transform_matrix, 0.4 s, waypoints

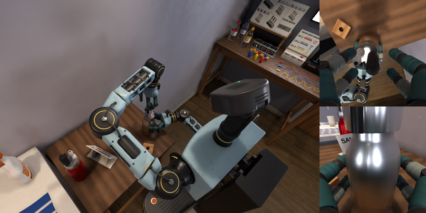R 415 23 93, 37 93 -8, 93 -37 1, 66, tips 19 -41 131, 19 42 131, -19 42 131, -19 -42 131. L 433 34 271, 2 8 -100, 97 -23 0, 49, tips 18 32 132, 19 -33 131, -19 -32 131, -19 32 131. Base. Camera 1 401 951, 43 -46 -77, -63 -77 11
right matrix: 0.023 0.930 0.367 0.415 0.075 -0.368 0.927 0.023 0.997 0.006 -0.078 0.093; gripper: 0.066; thumb: 0.019 -0.041 0.131; index: 0.019 0.042 0.131; middle: -0.019 0.042 0.131; ring: -0.019 -0.042 0.131
left matrix: 0.226 0.974 0.019 0.433 0.971 -0.227 0.081 0.034 0.083 0.001 -0.997 0.271; gripper: 0.049; thumb: 0.018 0.032 0.132; index: 0.019 -0.033 0.131; middle: -0.019 -0.032 0.131; ring: -0.019 0.032 0.131
base: 0.000 0.000 0.000

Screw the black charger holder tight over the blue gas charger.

right matrix: 0.028 0.933 0.358 0.415 0.077 -0.359 0.930 0.023 0.997 0.001 -0.082 0.091; gripper: 0.052; thumb: 0.020 -0.015 0.127; index: 0.018 0.004 0.121; middle: -0.020 0.003 0.122; ring: -0.020 -0.005 0.121
left matrix: -0.690 0.721 -0.063 0.417 0.719 0.693 0.058 0.029 0.085 -0.006 -0.996 0.272; gripper: 0.048; index: 0.019 -0.032 0.131; ring: -0.019 0.033 0.131
base: 0.000 0.000 -0.001
